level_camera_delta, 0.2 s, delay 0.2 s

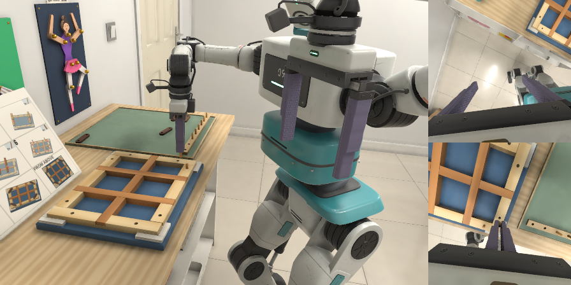R -92 452 952, 0 100 0, 2 0 100, 7. L 163 224 479, 0 100 0, -38 0 92, 128. Base. Camera 537, 1 41 91, 100 -3 0

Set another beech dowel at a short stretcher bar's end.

R500503499500500500493 L500500500 B500500500
